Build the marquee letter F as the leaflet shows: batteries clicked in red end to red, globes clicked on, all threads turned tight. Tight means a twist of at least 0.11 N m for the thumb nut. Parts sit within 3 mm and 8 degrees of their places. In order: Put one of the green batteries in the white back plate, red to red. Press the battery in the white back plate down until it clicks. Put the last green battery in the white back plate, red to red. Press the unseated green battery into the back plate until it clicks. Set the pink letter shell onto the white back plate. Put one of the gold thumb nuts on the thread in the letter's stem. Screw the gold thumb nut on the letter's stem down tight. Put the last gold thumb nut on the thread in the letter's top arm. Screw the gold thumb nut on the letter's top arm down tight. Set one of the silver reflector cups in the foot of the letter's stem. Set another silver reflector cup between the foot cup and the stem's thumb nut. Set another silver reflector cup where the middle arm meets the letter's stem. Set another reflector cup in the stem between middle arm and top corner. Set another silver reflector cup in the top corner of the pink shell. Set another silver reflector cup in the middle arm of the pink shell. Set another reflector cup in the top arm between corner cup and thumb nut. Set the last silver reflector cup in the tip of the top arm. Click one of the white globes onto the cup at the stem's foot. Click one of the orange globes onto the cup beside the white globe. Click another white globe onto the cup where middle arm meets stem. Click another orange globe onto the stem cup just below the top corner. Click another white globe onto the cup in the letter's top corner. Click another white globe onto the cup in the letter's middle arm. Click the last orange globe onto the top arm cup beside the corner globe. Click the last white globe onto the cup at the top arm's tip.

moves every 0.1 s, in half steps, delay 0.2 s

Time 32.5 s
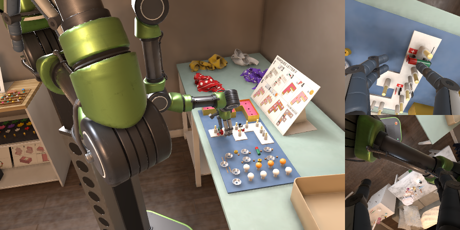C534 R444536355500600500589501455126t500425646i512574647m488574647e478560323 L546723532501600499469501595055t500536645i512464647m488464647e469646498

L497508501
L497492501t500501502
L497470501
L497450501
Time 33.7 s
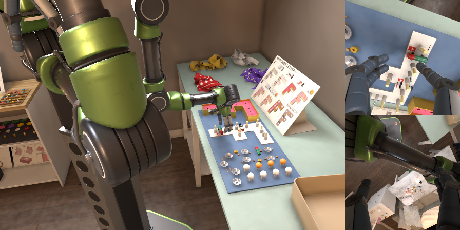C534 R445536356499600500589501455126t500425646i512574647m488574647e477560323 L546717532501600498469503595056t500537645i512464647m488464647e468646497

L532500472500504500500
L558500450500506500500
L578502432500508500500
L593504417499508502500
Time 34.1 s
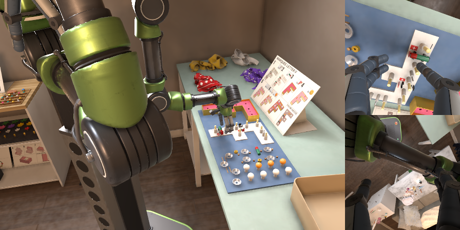C534 R445536356499600500589501455126t500425646i512574647m488574647e477560323 L549717529501600498471502596057t500538645i512464647m488464647e471646498

L603506409499510502500
L607508405500508500500
L607510405498508499500
L599514411498508499500
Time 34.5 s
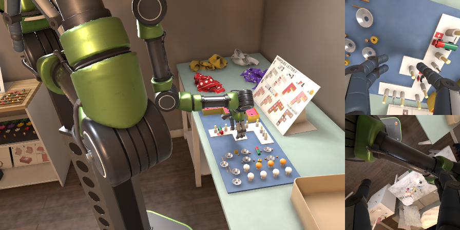C534 R445536356499600500589501455126t500425646i512574647m488574647e478560323 L564718516500600498475502597057t500538645i512463647m488464647e485646499

L586518422498508499500
L563520442498508499500
L542522462
L523516481
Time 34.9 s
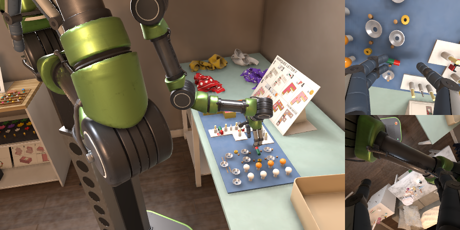C534 R445536356499600500589501455126t500425646i512574647m488574647e477560323 L579720501500600498479502598057t500538645i512463647m488464647e501642495

hold
hold
hold
hold
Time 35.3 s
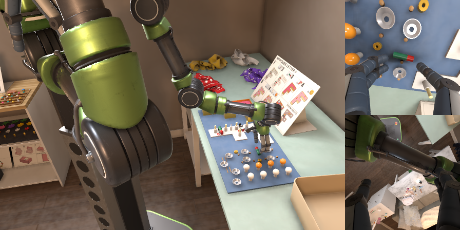C534 R445536356499600500589501455126t500425646i512574647m488574647e477560323 L583723498500600498481502598057t500538645i512463647m488464647e505641494

hold
L498502503500498500500
L499508506500496500500
L496518507
L497528505500496500500
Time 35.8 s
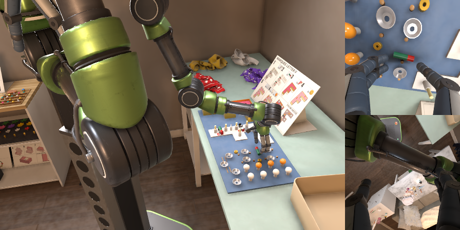C534 R445536356499600500589501455126t500425646i512574647m488574647e477560323 L583724498500600498480502598057t500538645i512463647m488464647e505641494

L496532502
L499528502
hold
L499508502
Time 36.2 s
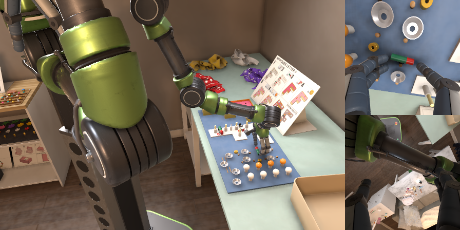C534 R445536356499600500589501455126t500425646i512574647m488574647e477560323 L583728498500600498479502598057t500538645i512463647m488464647e507640494

hold
hold
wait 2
Lt500495500i500505500m500505500
hold
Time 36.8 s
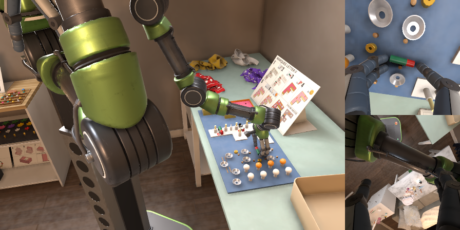C534 R445536356499600500589501455126t500425646i512574647m488574647e477560323 L583729498500600498479502598057t500538645i512463647m488464647e508640494

Li500505500m500505500
Lt500495500i500505500m500504500
Lt500498500i500501500m500502500
Lt500493499i500505499m500505499
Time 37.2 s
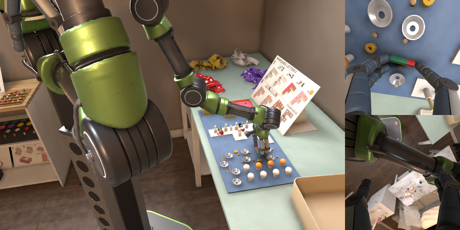C534 R445536356499600500589501455126t500425646i512574647m488574647e477560323 L583729498500600498479502598049t500534645i512468647m488469647e508640494

Lt500487497i500509498m500510498
Lt500483496i500513497m500512497
L498488499500498500500
L499470502500494500500t500489498
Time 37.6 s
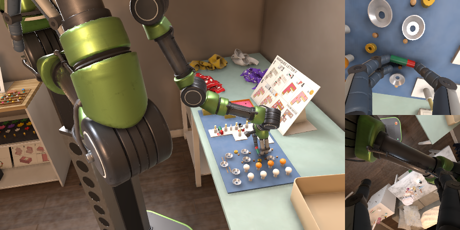C534 R445536356499600500589501455126t500425646i512574647m488574647e477560323 L583729498500600498479502598039t500529644i512468646m488478645e508640494

L497456505500476500500t500494499i500512498m500499501
L496454511499446502500t500497500i500510499m500496502
L491460520499418497500t500498500i500509499m500495502
L490468529497400489500t500499500i500507499m500495501
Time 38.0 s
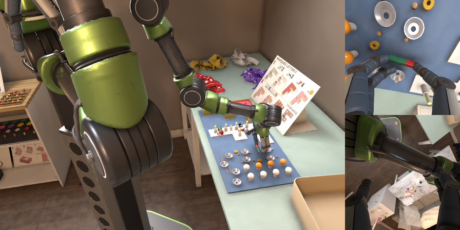C534 R445536356499600500589501455126t500425646i512574647m488574647e477560323 L583724499501600498467502595038t500529645i512467647m488480645e507640494

L485474538496392479500t500499500
L482480543494388471500t500499500i500505499m500497500
L479482545491388472500t500499500
L479486548487388474500
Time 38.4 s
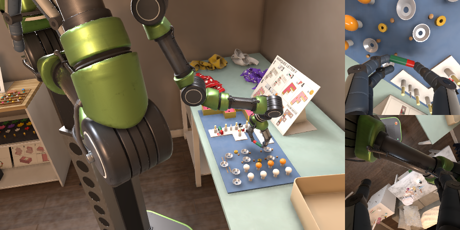C534 R445536356499600500589501455126t500425646i512574647m488574647e477560323 L582720504512599499421510561042t500531645i512468647m488475646e505641498

L480488551482388478500t500497499i500507499
L481490554480388482500t500495499i500508499m500501500
L480490555479388488500t500494499m500502500
L482492556477388496500i500508499
